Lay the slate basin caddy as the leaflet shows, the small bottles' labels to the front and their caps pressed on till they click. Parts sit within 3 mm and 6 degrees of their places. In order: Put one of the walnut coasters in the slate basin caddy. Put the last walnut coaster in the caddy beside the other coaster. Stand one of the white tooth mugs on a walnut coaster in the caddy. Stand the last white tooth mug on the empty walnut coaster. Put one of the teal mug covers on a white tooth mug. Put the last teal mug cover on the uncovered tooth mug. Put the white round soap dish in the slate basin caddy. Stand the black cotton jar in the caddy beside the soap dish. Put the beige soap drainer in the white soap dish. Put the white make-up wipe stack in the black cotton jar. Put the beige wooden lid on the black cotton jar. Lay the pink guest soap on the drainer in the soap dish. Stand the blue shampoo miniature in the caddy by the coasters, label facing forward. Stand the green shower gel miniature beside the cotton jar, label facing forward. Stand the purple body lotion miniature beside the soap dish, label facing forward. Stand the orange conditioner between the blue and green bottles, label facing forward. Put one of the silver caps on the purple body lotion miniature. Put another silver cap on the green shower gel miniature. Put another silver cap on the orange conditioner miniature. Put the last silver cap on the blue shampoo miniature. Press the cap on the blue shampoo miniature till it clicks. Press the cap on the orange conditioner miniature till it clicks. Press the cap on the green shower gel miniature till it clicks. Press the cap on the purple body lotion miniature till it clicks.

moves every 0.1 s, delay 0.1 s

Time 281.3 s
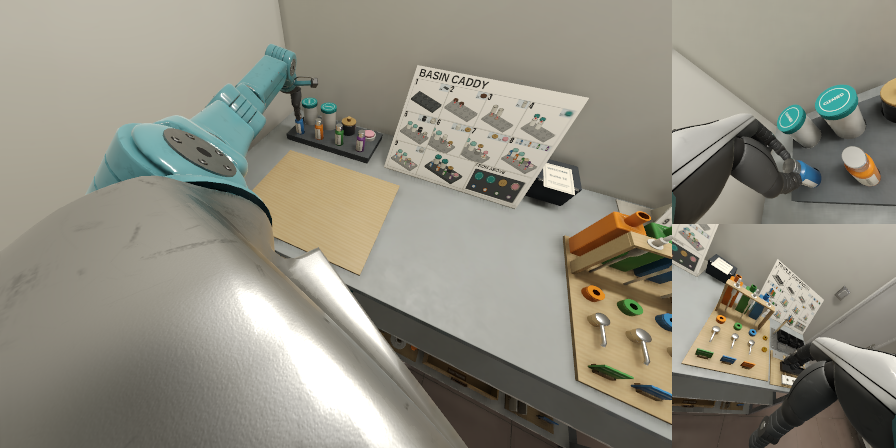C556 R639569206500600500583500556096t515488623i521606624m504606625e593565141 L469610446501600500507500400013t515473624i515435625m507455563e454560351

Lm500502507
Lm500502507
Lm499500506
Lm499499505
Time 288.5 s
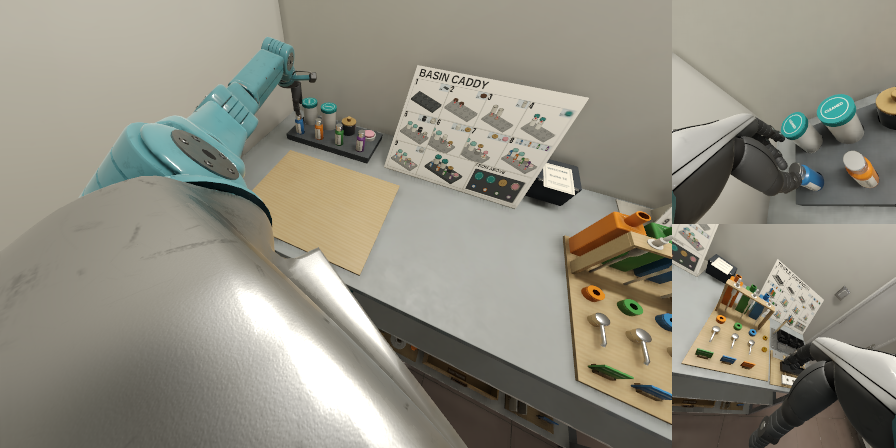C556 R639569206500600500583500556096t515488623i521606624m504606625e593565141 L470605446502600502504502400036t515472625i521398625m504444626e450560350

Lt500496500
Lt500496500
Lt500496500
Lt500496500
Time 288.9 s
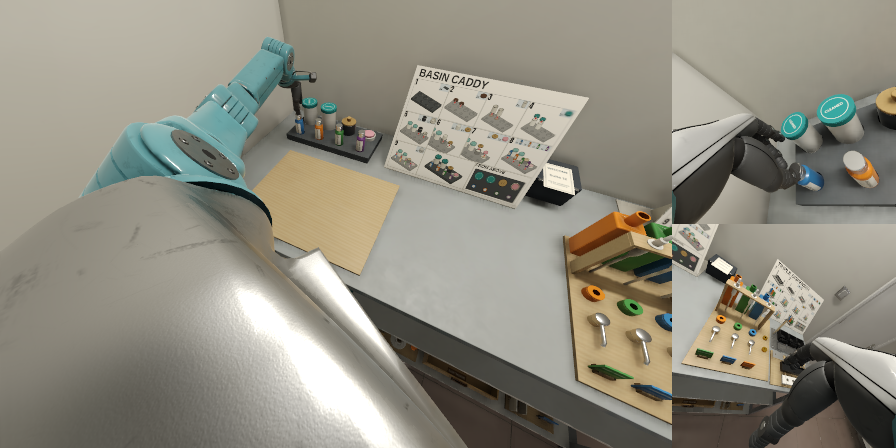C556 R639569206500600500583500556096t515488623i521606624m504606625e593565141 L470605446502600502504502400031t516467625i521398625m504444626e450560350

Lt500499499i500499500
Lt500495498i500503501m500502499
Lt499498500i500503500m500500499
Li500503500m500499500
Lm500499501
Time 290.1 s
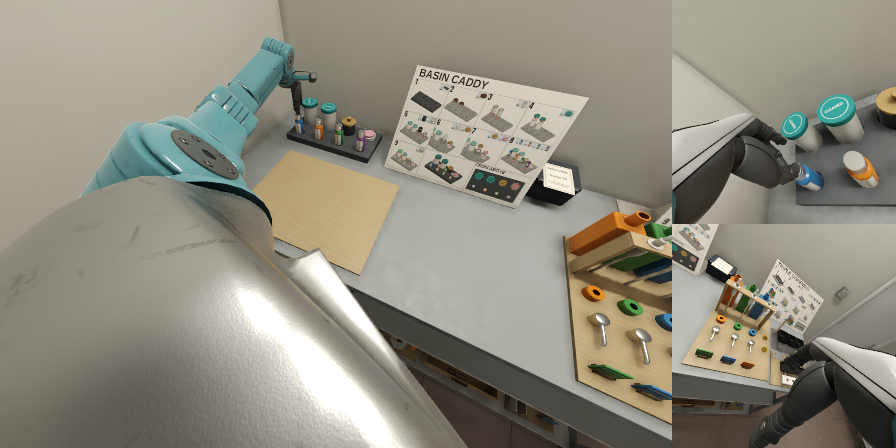C556 R639569206500600500583500556096t515488623i521606624m504606625e593565141 L470605446502600502504502400022t515462624i521404627m504444625e450560350

hold
Lm500498501
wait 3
Lt501497499i501494499m500501500
Lt501492497i500498500m500503499
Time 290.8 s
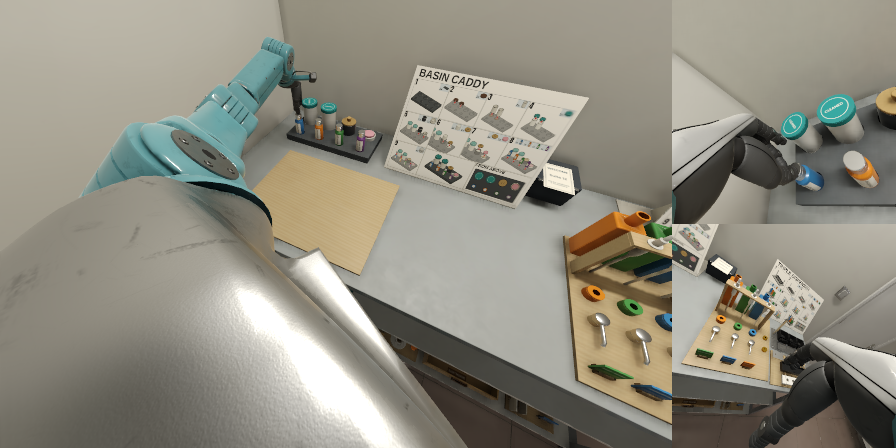C556 R639569206500600500583500556096t515488623i521606624m504606625e593565141 L470605446502600502504502400024t515463624i521405627m504443625e450560350

Lt501488495i500502500m500504498
Lt501491496
Lt501495498
Lt500498500
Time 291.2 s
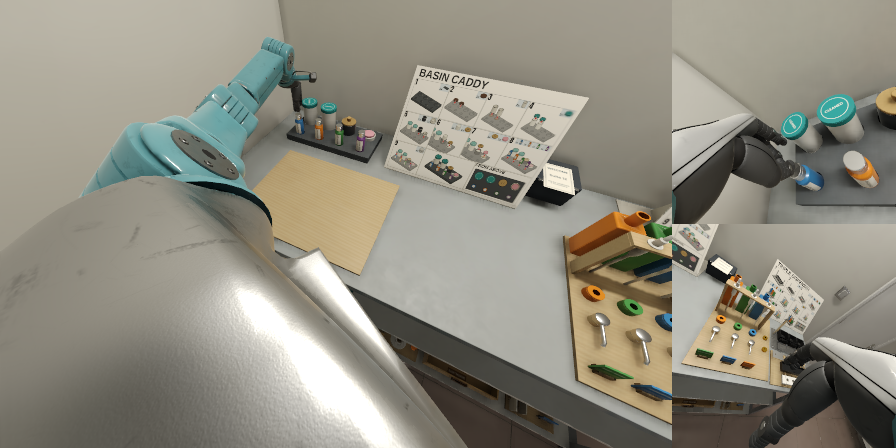C556 R639569206500600500583500556096t515488623i521606624m504606625e593565141 L470605446502600502504502400011t516453621i521408628m504447624e450560350

L500501500t500499500
L499505500
L499508499
L500508499
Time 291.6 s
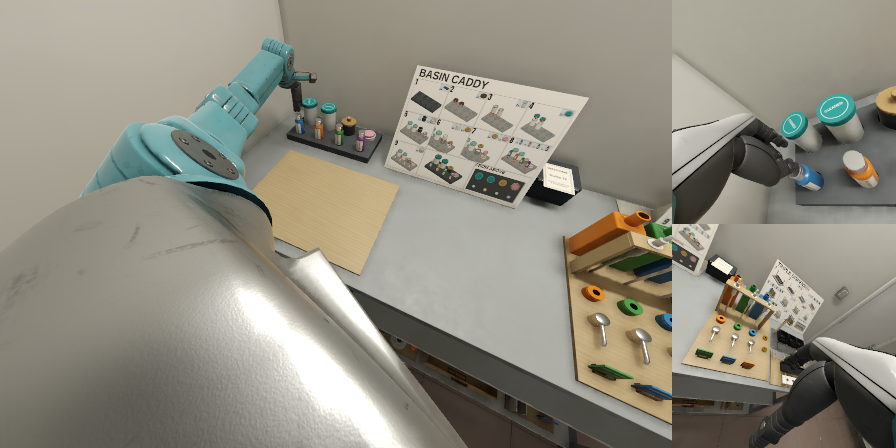C556 R639569206500600500583500556096t515488623i521606624m504606625e593565141 L469606446502600502504502400008t516452620i520410628m504447624e450560350

L500507499
L500508499
L500510498
L499513498
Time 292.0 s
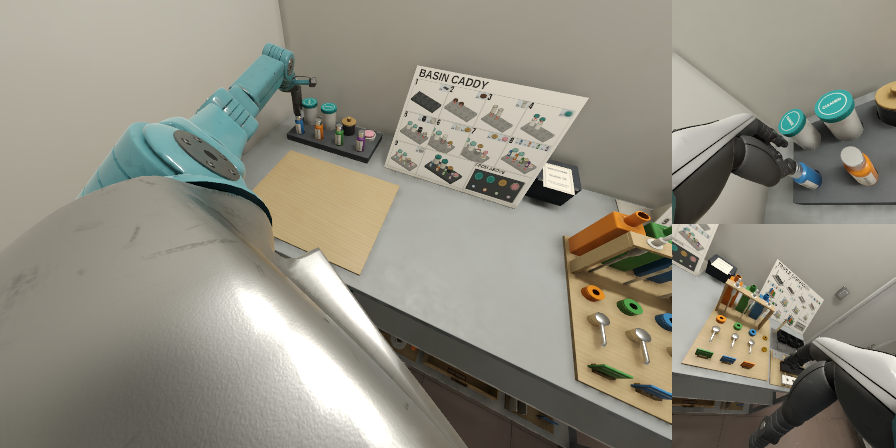C556 R639569206500600500583500556096t515488623i521606624m504606625e593565141 L469608446502600503504503400008t516452620i520410628m504448623e450561350

L499514498
hold
hold
L500517498
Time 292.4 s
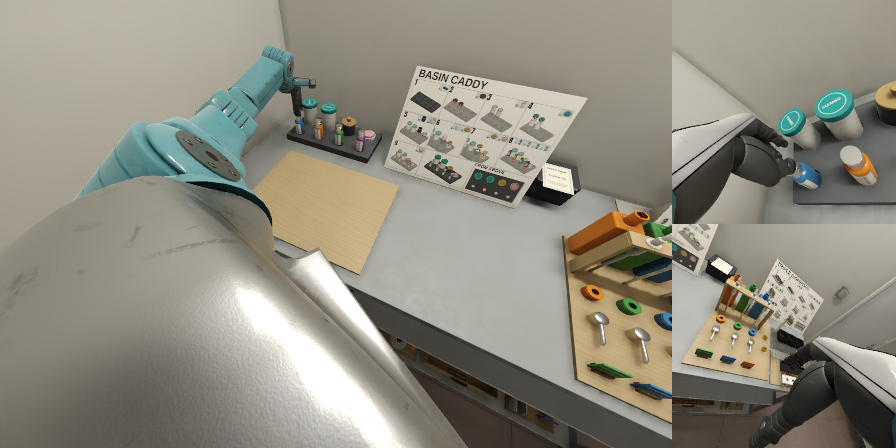C556 R639569206500600500583500556096t515488623i521606624m504606625e593565142 L469608446502600504504504400007t517451620i520410628m504448622e449562350

L500519498
L500522497
L499524497
L499523498495499500500
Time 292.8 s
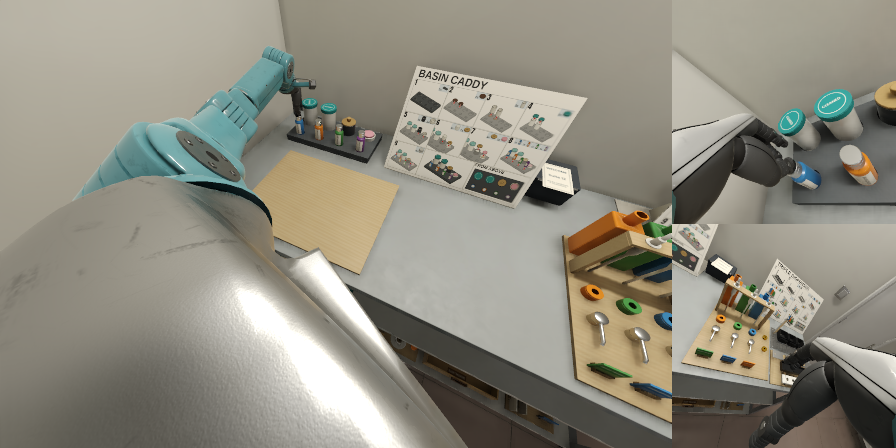C556 R639569206500600500583500556096t515488623i521606624m504606625e593565142 L469608446502600505504505400007t517451620i520410628m504448621e449562350

L499523499493499501500
L501521498496500503500
L501521496500500505500
L500521496502500502500
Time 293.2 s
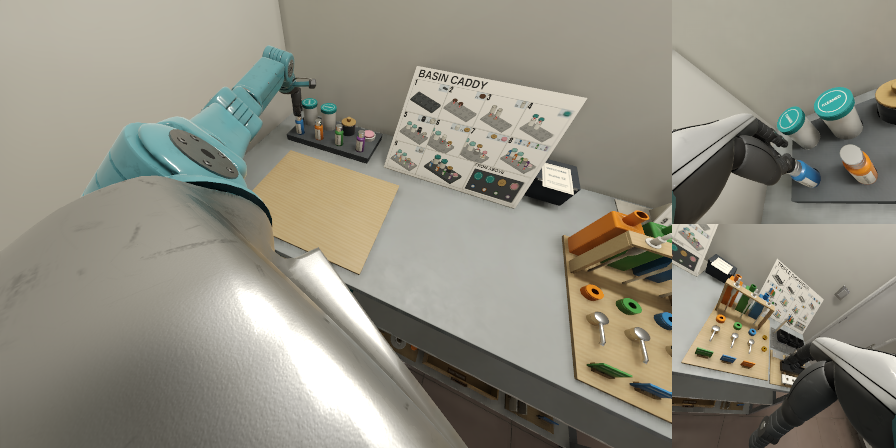C556 R639570206500600500583500556096t515488623i521606624m504606625e593565142 L469609447501600502504502400000t518446617i520410628m505453619e451561351

L499521496502500498500e485507493
L499520497499500495500
L499520498494500495500
L499520499492500498500
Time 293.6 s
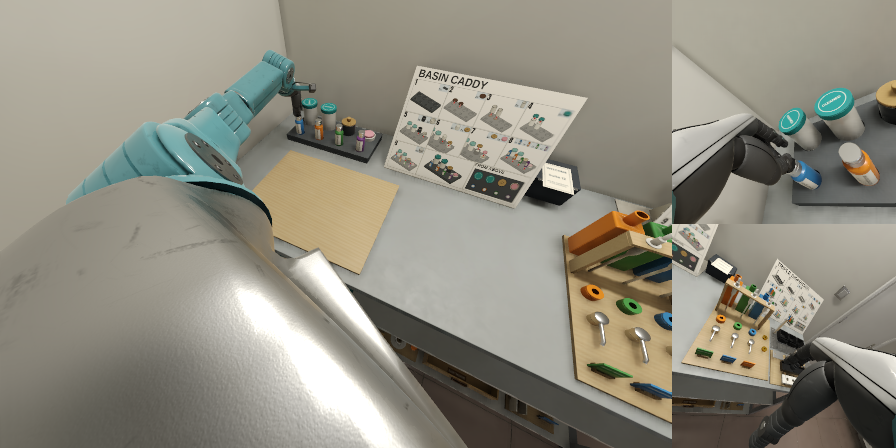C556 R639569206500600500583500556096t515488623i521606624m504606625e593565142 L469609446503600508504508400000t518446617i520410628m505453618e446562349

L500520499493501501500
L501520498496500503500
L501520497499500504500
L501520497
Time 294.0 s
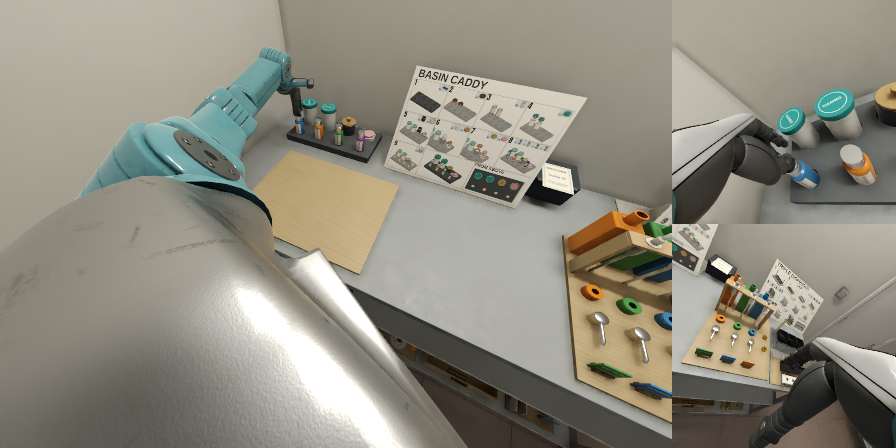C556 R639569206500600500583500556096t515488623i521606624m504606625e593565142 L469609446505600503504503400000t518446617i520410628m505453618e449561351

hold
hold
L500516498
L500511499
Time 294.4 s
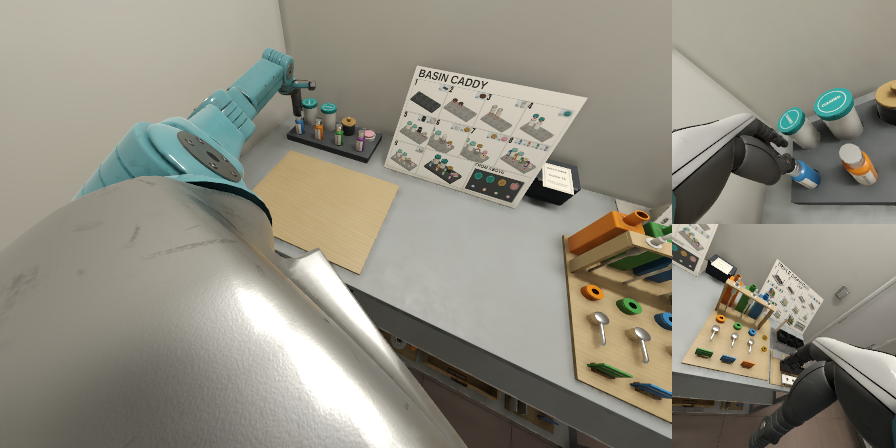C556 R639569206500600500583500556096t515488623i521606624m504606625e593565142 L469609446503600505504505400000t518446617i520410628m505453619e448561350

L501506500
L501501500t498507504m500493505
L501497501
L502493501t499505502m500495503
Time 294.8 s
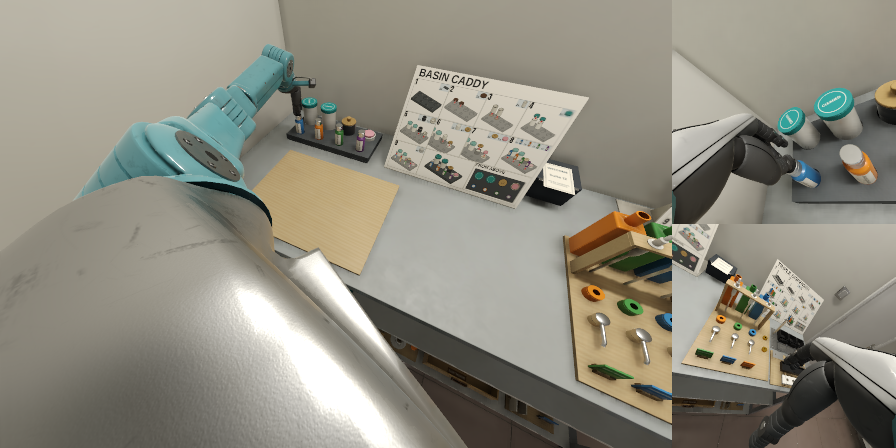C556 R639569206500600500583500556096t515488623i521606624m504606625e593565141 L469608446502600503504503400002t517448619i520410628m505451621e449561350

L503488500t499502501
L506485498
L517488492t498512504i501491497m500496502
L516495492i501491497
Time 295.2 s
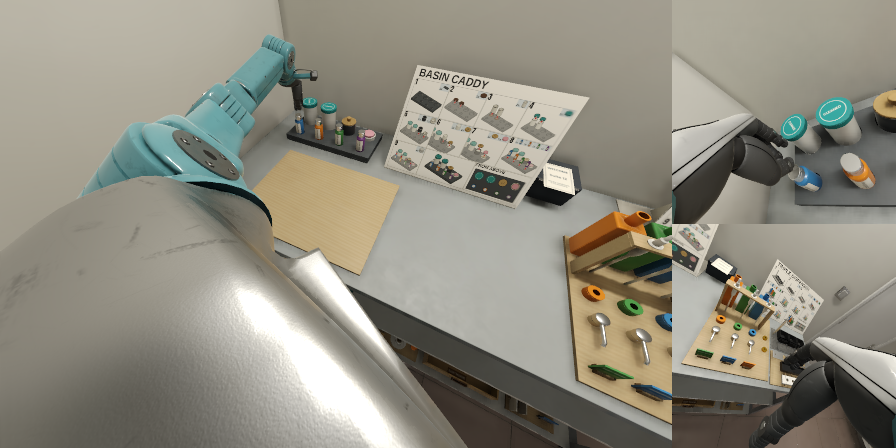C556 R639569206500600500583500556096t515488623i521606624m504606625e593565141 L471603445502600502504502400007t517451620i520410628m505448623e449559350

hold
L501500500500500500500i500494498
Li500495498
hold
R500500500 L500500500t500498499i500494498
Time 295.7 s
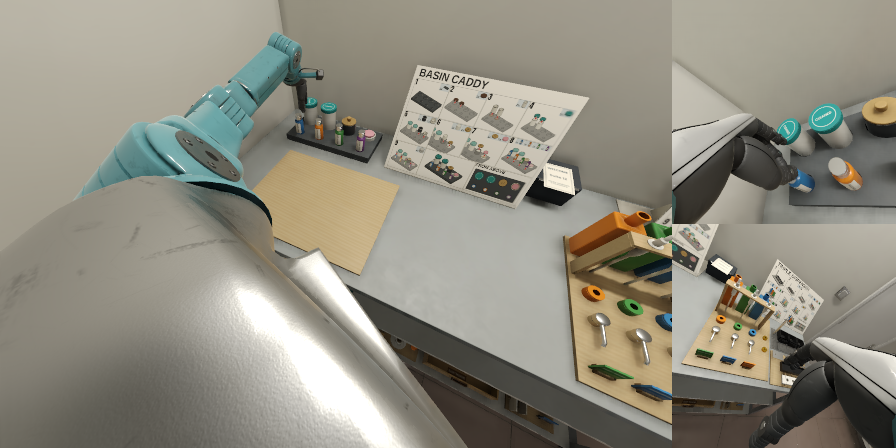C556 R639569206500600500583500556096t515488623i521606624m504606625e593565141 L475603443502600503504502400023t515462624i521405627m505444625e448560350

Lt501493498i500497499m500502499
L502500499t501490496i500501500m500503499
L509500496i500501500
L517500492
L526501488t500498500
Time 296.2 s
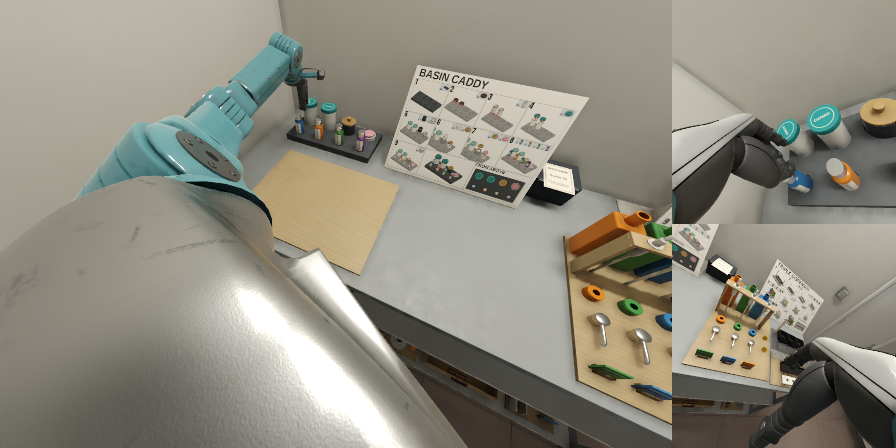C556 R639569206500600500583500556096t515488623i521606624m504606625e593565141 L476602443502600503504502400011t516454621i521409628m505447624e448560350

L529503486t500499500
L523507489
L513508494
L506505497
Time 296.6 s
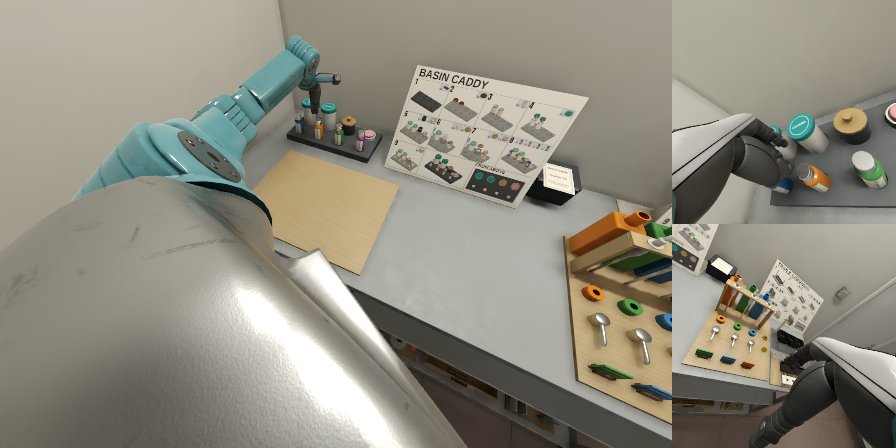C556 R639569206500600500583500556096t515488623i521606624m504606625e593565141 L487604438502600503504503400010t516453621i521410628m505447624e449563349

L502502499
hold
hold
hold
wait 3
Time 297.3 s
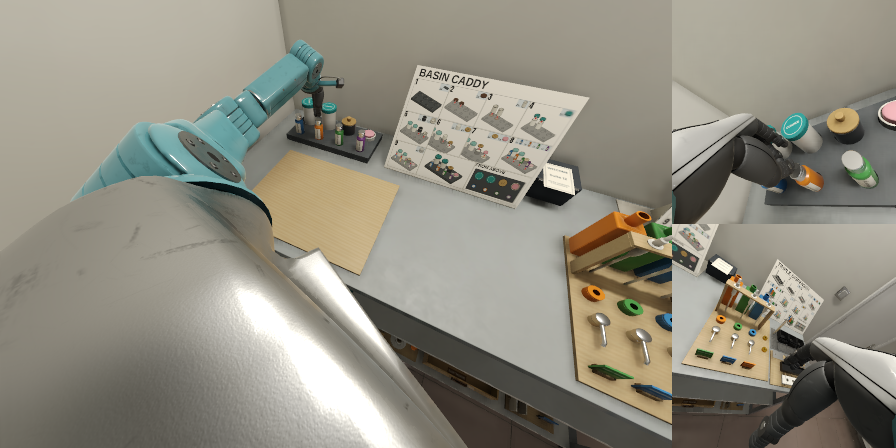C556 R639569206500600500583500556096t515488623i521606624m504606625e593565141 L488605437502600502504502400010t516453621i521410628m505447624e450564349

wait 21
L500504499
L499508499
L499509499500501500500
L499508499
L500508499
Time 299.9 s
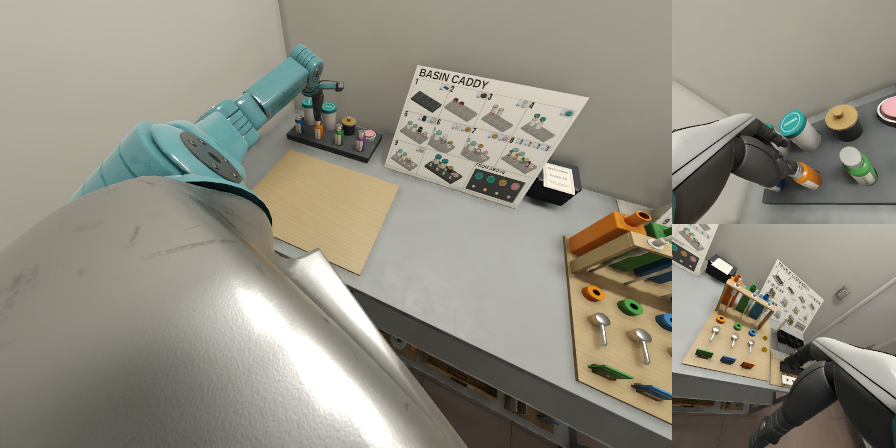C556 R639569206500600500583500556096t515488623i521606624m504606625e593565141 L488607437502600503504503400009t516453621i521410628m505447624e450565348

L500510498
L500512498
L500515498
L500518497
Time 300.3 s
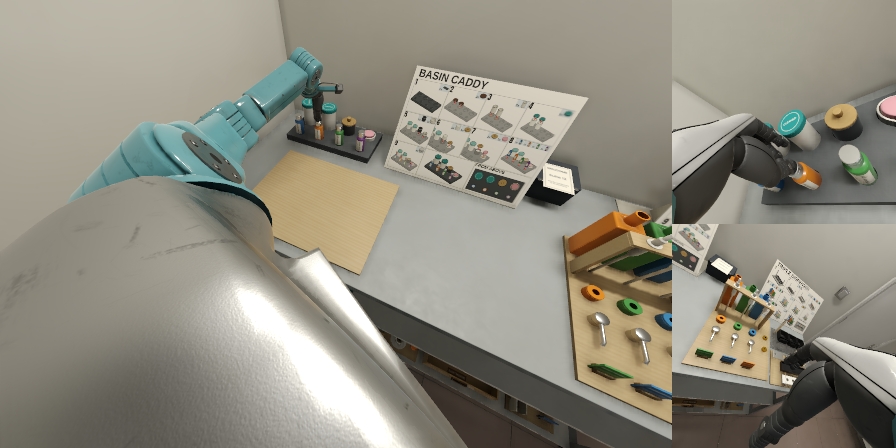C556 R639569206500600500583500556096t515488623i521606624m504606625e593565141 L488608437502600504503504400009t516453620i521410628m505448622e449565349

L499520497
L499522497
L500524497
hold
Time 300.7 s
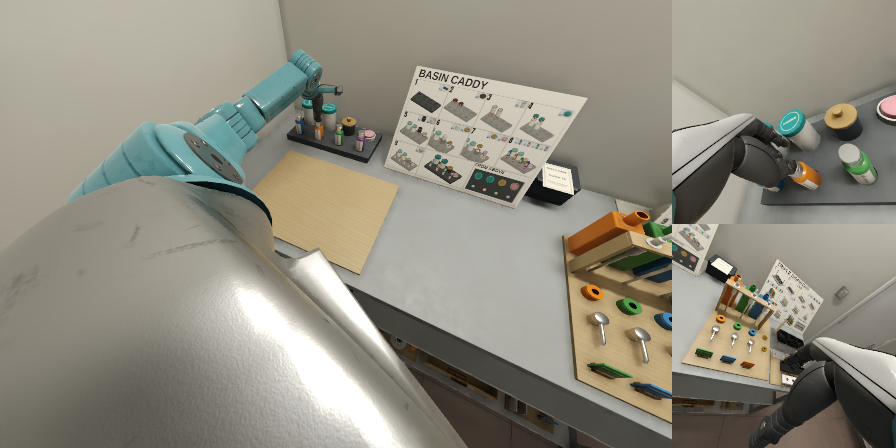C556 R639569206500600500583500556096t515488623i521606624m504606625e593565142 L488608437503600505503505400008t517452620i521410628m505447622e449566349

hold
hold
hold
hold
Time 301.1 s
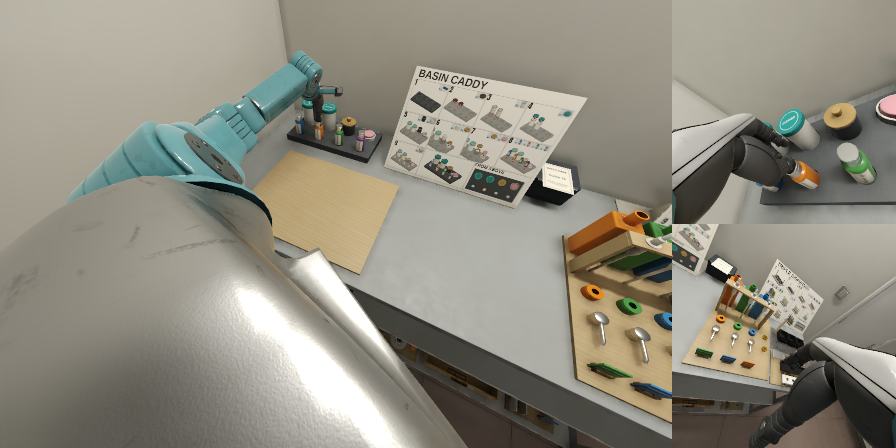C556 R639569206500600500583500556096t515488623i521606624m504606625e593565142 L488609437503600505503505400002t518448618i521409628m505452619e449566349

hold
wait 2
L499516498
L499511499
L500506500
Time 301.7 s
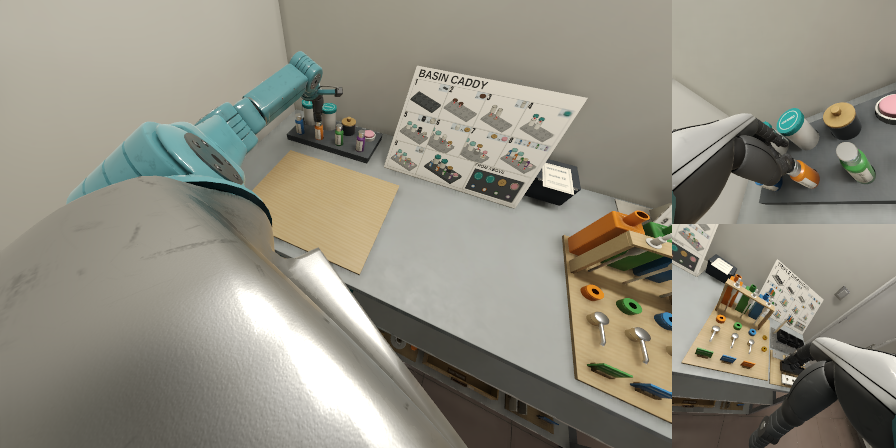C556 R639569206500600500583500556096t515488623i521606624m504606625e593565142 L488609437503600505503504400000t518446617i521409628m505453619e449566349

L500501501m500492505
L500497501
L501493501m500495503
L503488500
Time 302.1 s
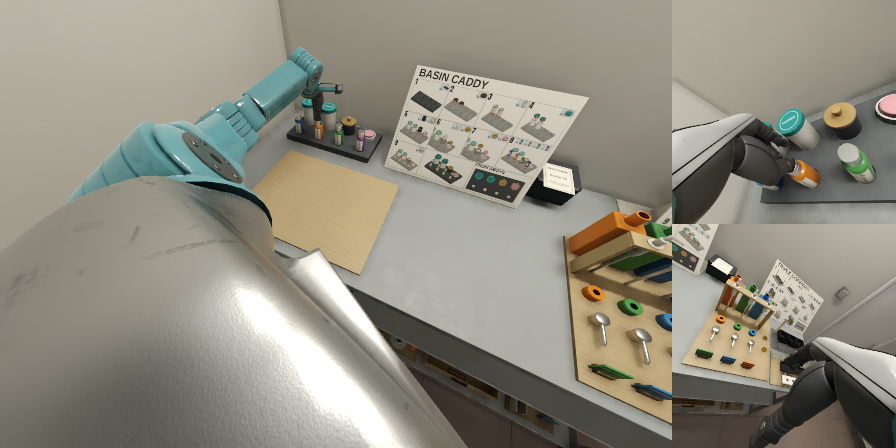C556 R639569206500600500583500556096t515488623i521606624m504606625e593565141 L488608436502600503503503400004t517449619i521409628m505450621e449565348

L506485498
L511489495t498512505i501490498m499496503
L509496496i501492498
Li500493498
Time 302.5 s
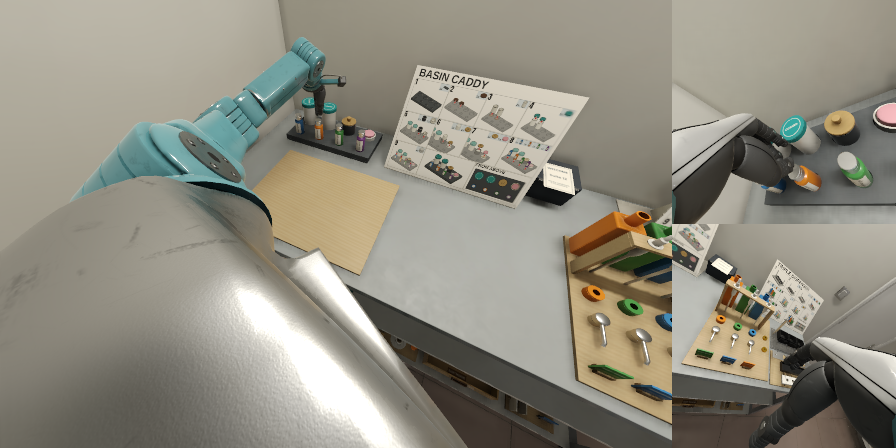C556 R639569206500600500583500556096t515488623i521606624m504606625e593565141 L490603435502600503503503400010t517453621i521408628m505448623e450564349

Li500497498
L500500500m500499500
R500500500 Li500496498
Lt500498499i500493498m500500499
L504500498t501493497i500496499m500502498
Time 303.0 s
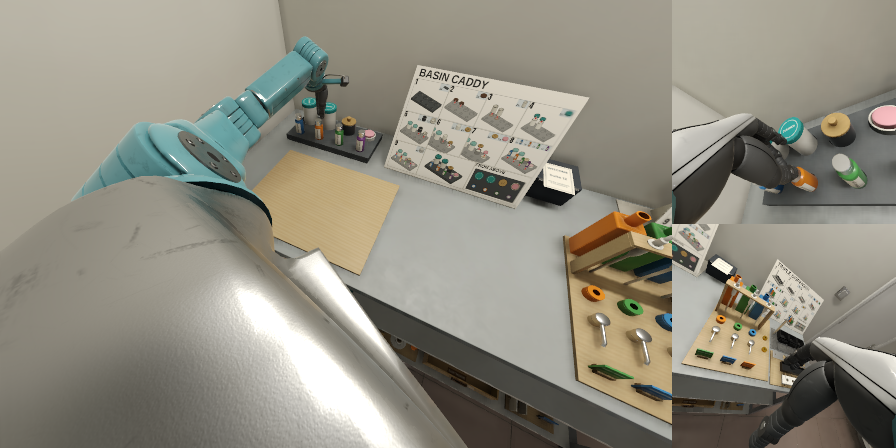C556 R639569206500600500583500556096t515488623i521606624m504606625e593565141 L491603435502600502503502400023t515463625i521405627m504444625e450564349

L512500494t500501500i500496498m501500500
L522500490m500499501
L532500486
L532503486
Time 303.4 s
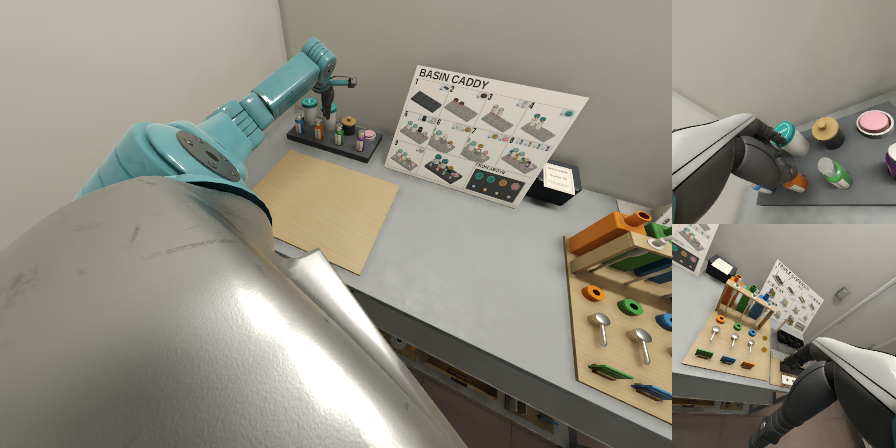C556 R639569206500600500583500556096t515488623i521606624m504606625e593565141 L498603432502600503503502400023t515462624i521404627m504444625e452565349

L523506489
L512507494
L505504498t500497499i500494499m500502499
Lt501492497i500498499m500503498
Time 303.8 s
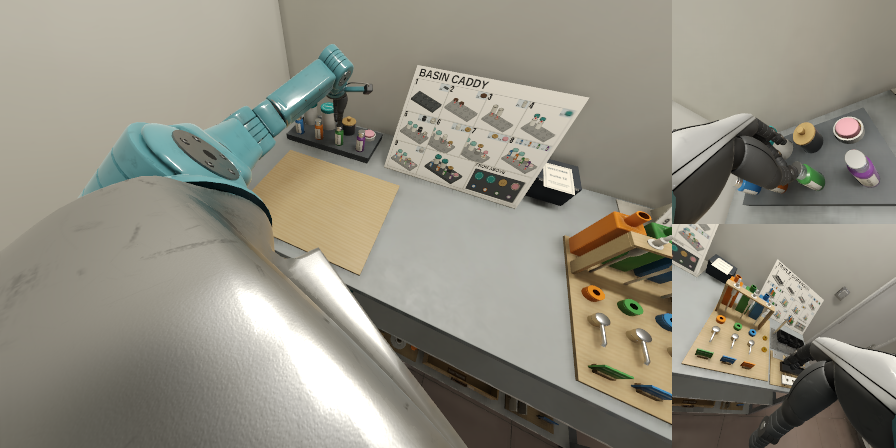C556 R639569206500600500583500556096t515488623i521606624m504606625e593565141 L506605428502600503503502400024t515463624i521404627m504444625e457568349

Lt501489496i500502501m500504498
Lt501491497
hold
hold
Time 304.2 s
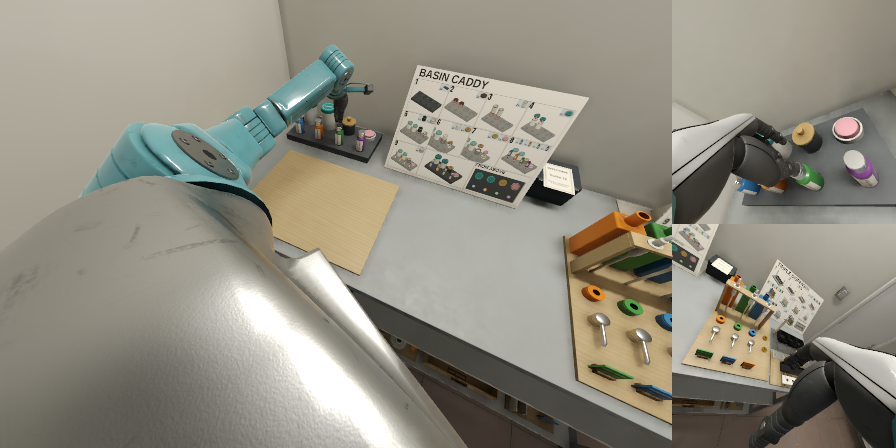C556 R639569206500600500583500556096t515488623i521606624m504606625e593565141 L507605428502600502503502400012t516453621i521405627m504447624e457568349

Li500501500
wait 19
L500504500500499500500
L500508500
L500510499
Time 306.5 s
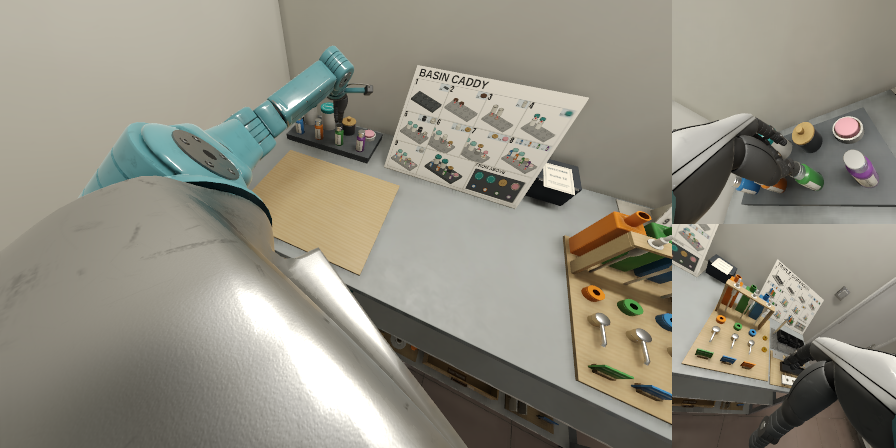C556 R639569206500600500583500556096t515488623i521606624m504606625e593565141 L506605428502600503504502400010t516452621i521406627m504447624e457569348

L500508499
L500508499
L500510498
L500513498
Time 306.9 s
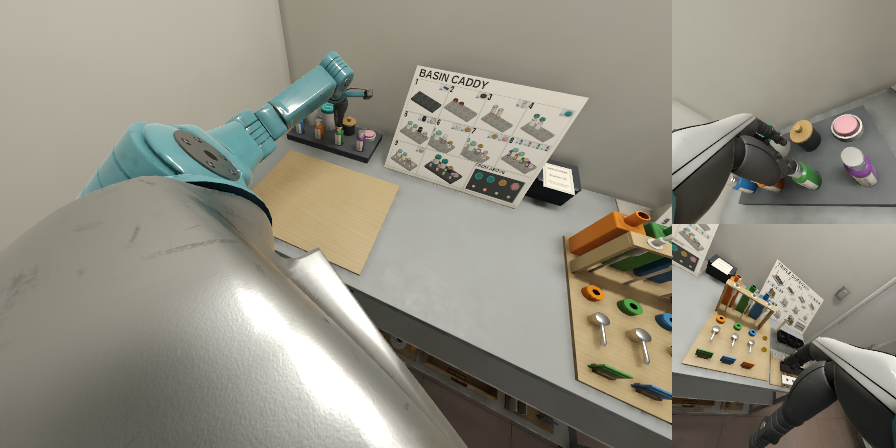C556 R639569206500600500583500556096t515488623i521606624m504606625e593565141 L506608428502600503504503400010t516452621i521406627m504448623e457570348

L499515498
L499518498t500499500
L499520497
L500522497
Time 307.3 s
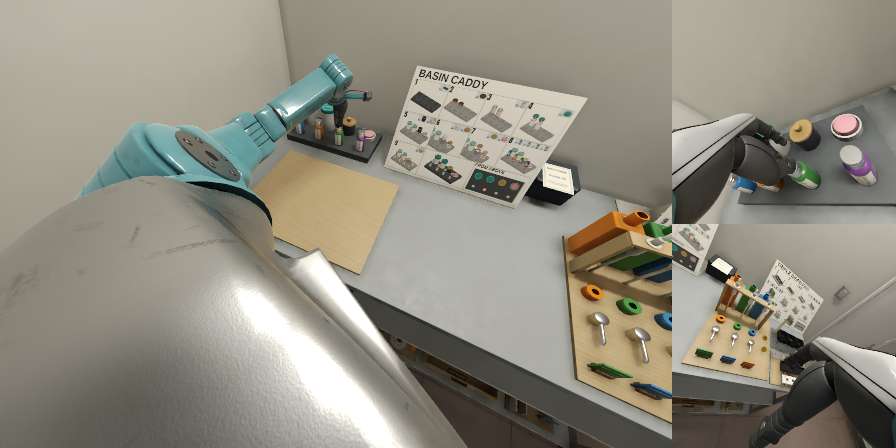C556 R639569206500600500583500556096t515488623i521606624m504606625e593565142 L506608429503600504504504400007t517450620i521406627m504449621e457570348

L500523497
hold
hold
L499521498
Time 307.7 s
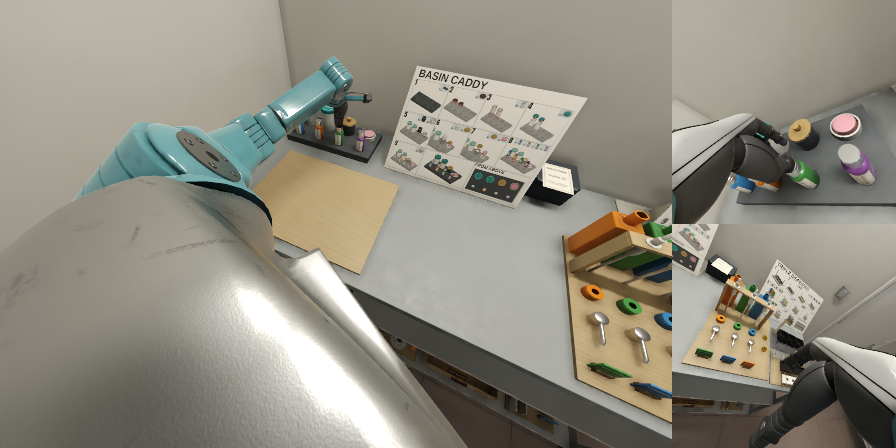C555 R635571205500600500583500556096t515488623i521606624m504606625e589566141 L502611427503600505504505400000t518444617i521406627m504453618e452572347

hold
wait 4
L499516498
L499511499
L500506500
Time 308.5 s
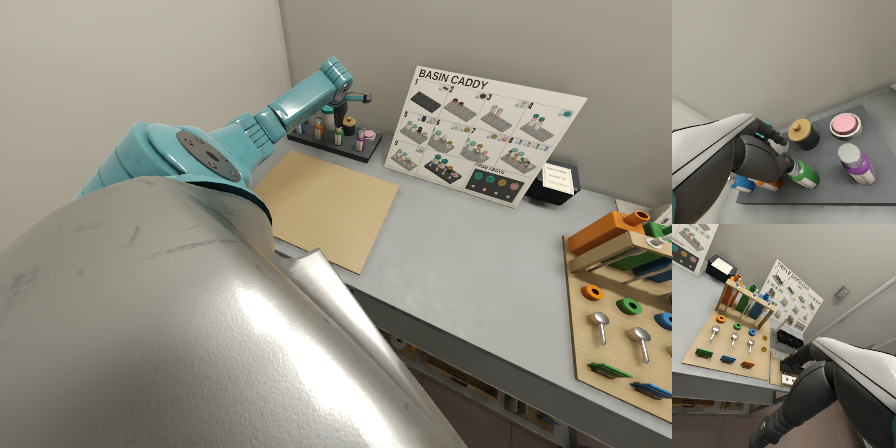C556 R639569206500600500583500556096t515488623i521606624m504606625e593565142 L506609428503600505504505400000t518443616i521406627m505454618e457571348

L500501501t498510504m500491505
L500497501
L501493501t499505503m500495504
L503488500i500501500
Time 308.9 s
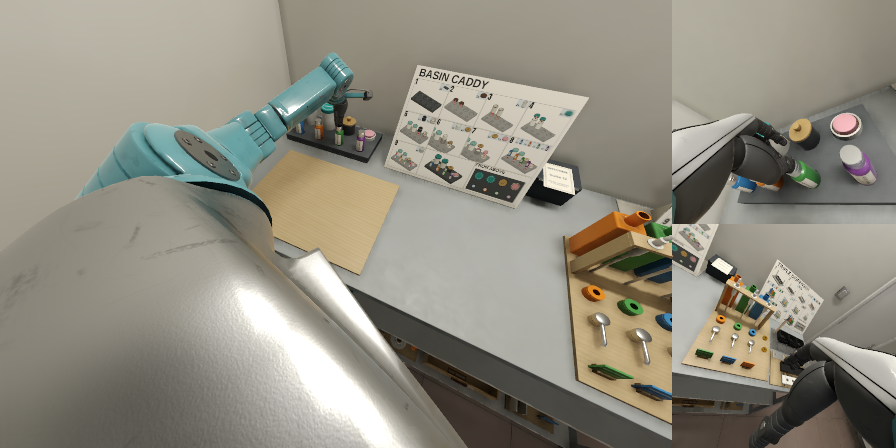C556 R639569206500600500583500556096t515488623i521606624m504606625e593565141 L506608428502600503504503400005t517449619i521406627m505450621e457570348

L506485498
L516488492t498512504i501497498m500496502
L516495492i501497498
Lt498511503i500498498
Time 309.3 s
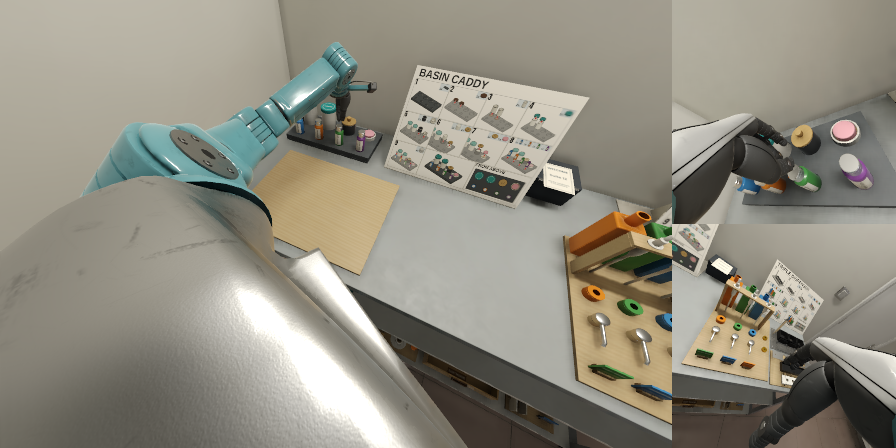C556 R639569206500600500583500556096t515488623i521606624m504606625e593565141 L510603427502600503504503400009t517452621i521407627m504448624e459569349

Li500503499
Li500505500
R500500500 L500500500i500506500
Li500506500
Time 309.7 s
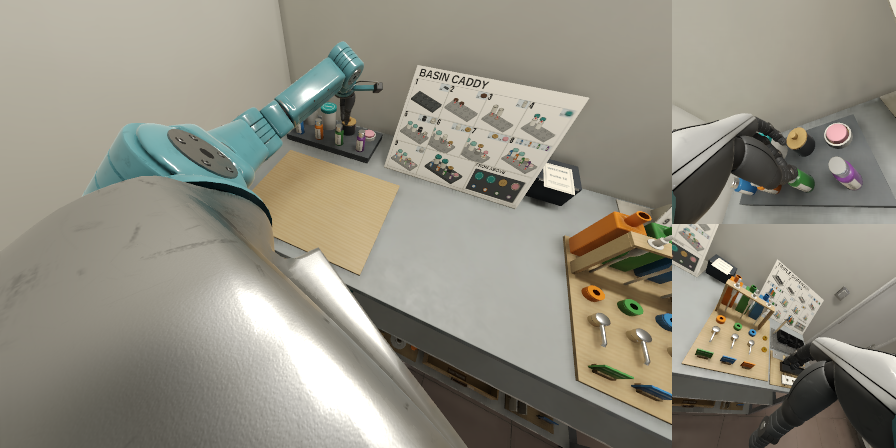C556 R639569206500600500583500556096t515488623i521606624m504606625e593565141 L512603426502600503504502400021t515462624i521408625m504444625e461569349

L502500499i500505500
L509500496i500506500
L517500492i500506500
L526501487i500505500
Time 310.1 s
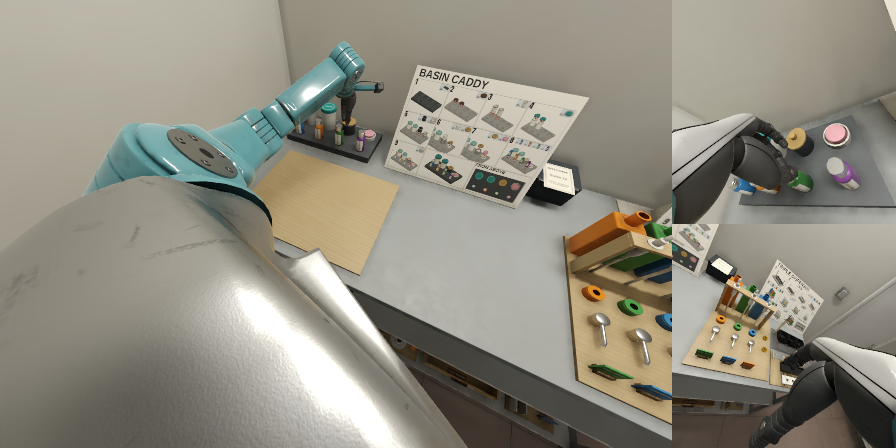C556 R639569206500600500583500556096t515488623i521606624m504606625e593565141 L512603425502600503504502400018t515462624i521414625m504444625e462569349

L528502486i500505500
L523506489t500502500i500505500
L514507494i500505500
L506505498i500505500
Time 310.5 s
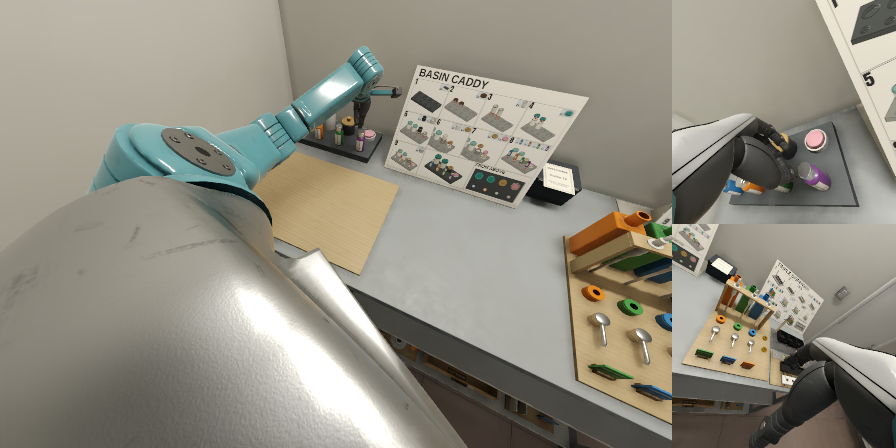C556 R639569206500600500583500556096t515488623i521606624m504606625e593565141 L523604420502600503504502400015t515463624i521421625m504444625e468571348

Lt500502500i500505500
Li500505500
Li500505500
L499500500t500501500i500504500
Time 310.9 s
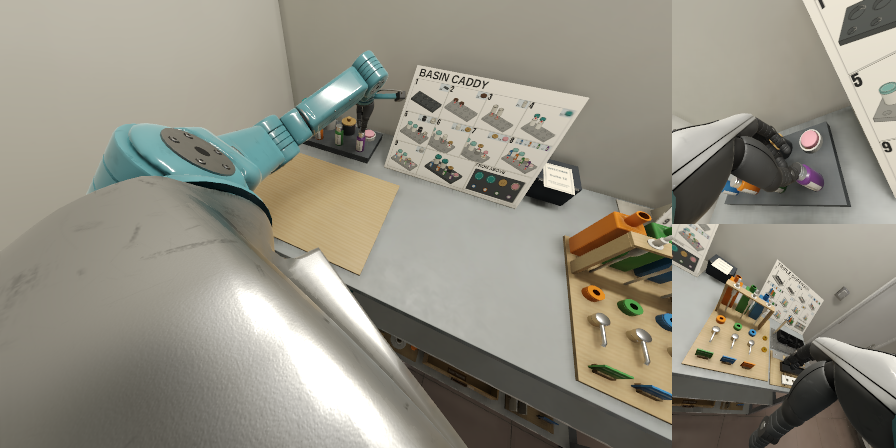C556 R639569206500600500583500556096t515488623i521606624m504606625e593565141 L525605419502600502504502400014t515465624i521427625m504444625e469572348

Lt500501500i500504500
Li500504500
Lt500501500i500504500
Li500504500
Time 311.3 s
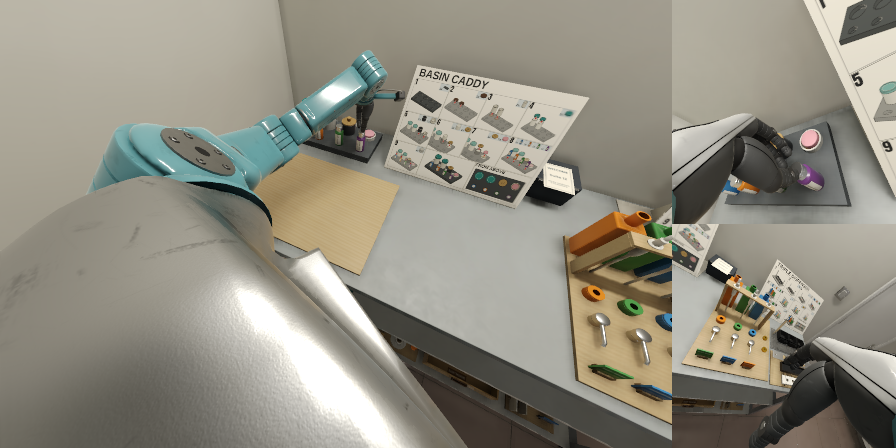C556 R639569206500600500583500556096t515488623i521606624m504606625e593565141 L525605419502600502504502400013t515466624i521432625m504444625e469572348

Li500504500
Li500505500
Li500505500
Li500505500
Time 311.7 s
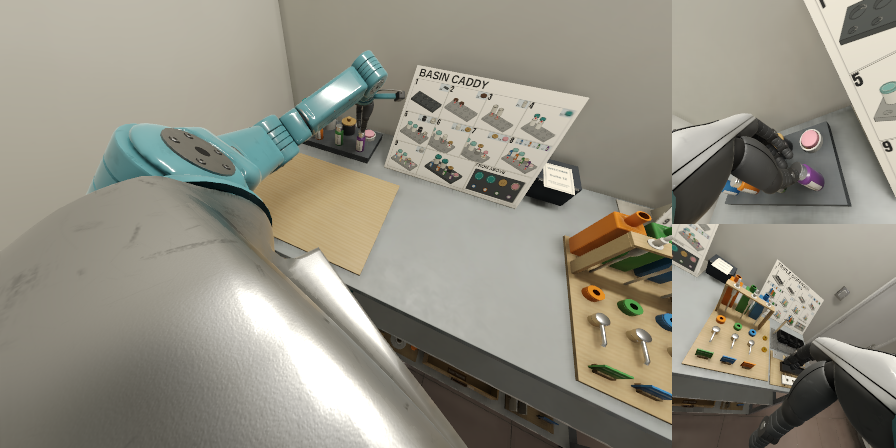C556 R639569206500600500583500556096t515488623i521606624m504606625e593565141 L525605419502600502504502400011t515467624i521436625m504444625e469572348

Lt500501500i500505500
Lt501496499i500502499m500501499
Lt500499500i500501500m500499500
L500502500i500501500m499500500
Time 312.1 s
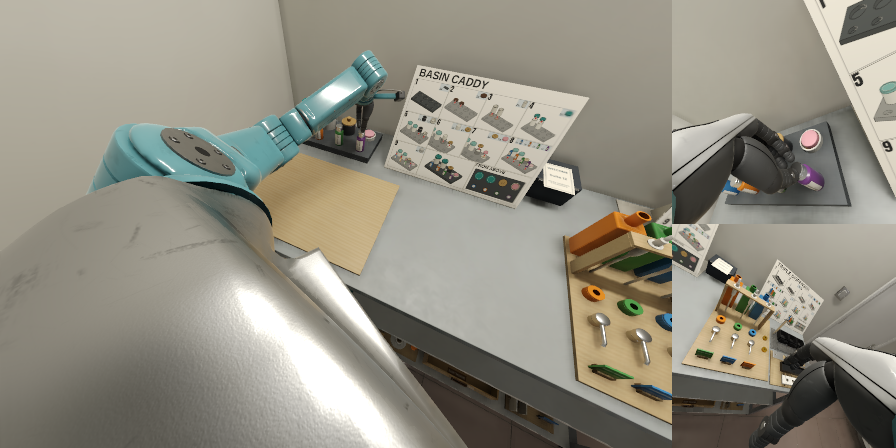C556 R639569206500600500583500556096t515488623i521606624m504606625e593565141 L525605419502600502504502400008t515467624i521443625m504444625e469572348

L501506499t501496499i500504499m500501500
L501509499t501491497i500507498m500503499
L501509499t500498500i500500501m500499500
L500508499t500500501i500499500m500499500
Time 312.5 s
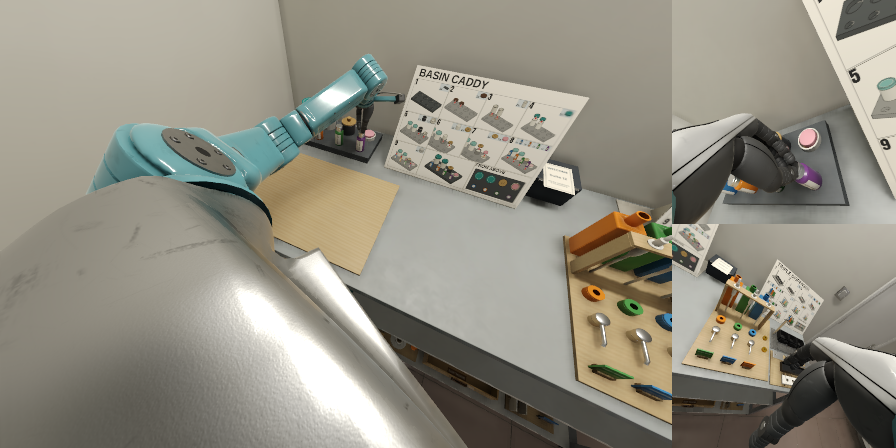C556 R639569206500600500583500556096t515488623i521606624m504606625e593565141 L525607419502600503504502400001t516462623i521446624m504445625e469573347

L500509498t500497499i500501499m500501500
L499512498t501492498i500505498
L499515498m500502499
L499517498m500501500
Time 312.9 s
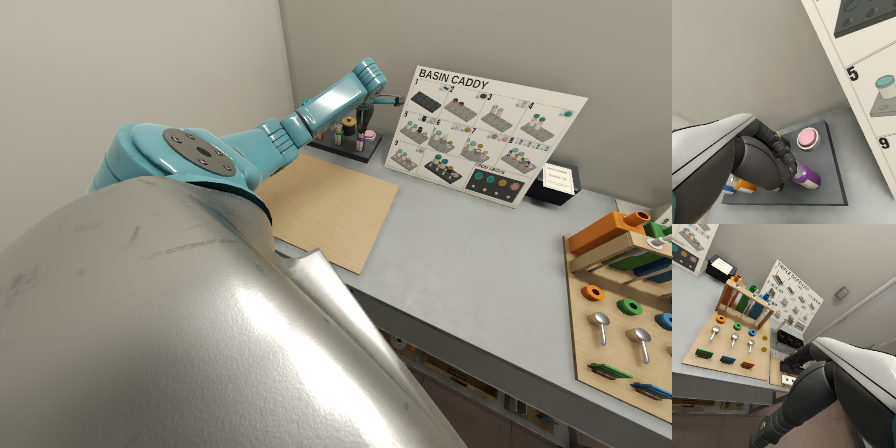C556 R639569206500600500583500556096t515488623i521606624m504606625e593565141 L525607419503600504504503400000t516459622i521447624m504447623e469573347

L499520498
L499522498t500497499i499503499m500499501
L499524497t500498499i499502499
L499526497t500499500i500501500m500498501
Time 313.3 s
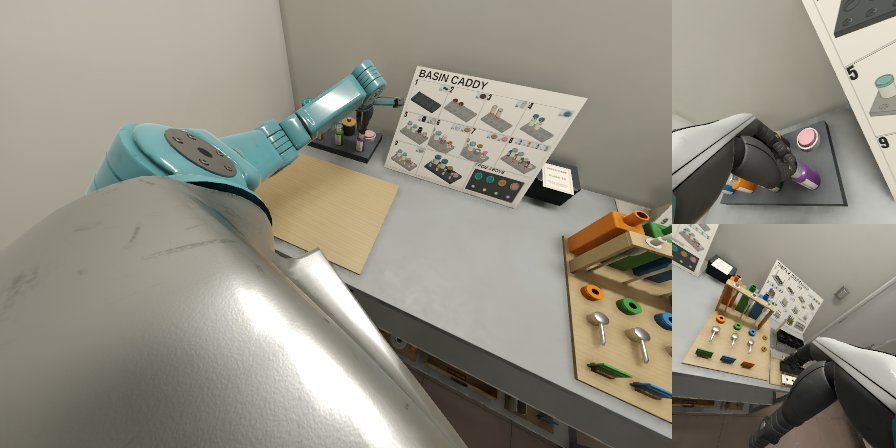C555 R635570205500600500583500556096t515488623i521606624m504606625e589566141 L521609418504600505504505400000t516457622i521448624m504448623e464575346

hold
Lt501497499i500503499m500499501
Lt501496499i500504499
Li500503499
L499524498t501495499i500504499
L499520499
L499515499
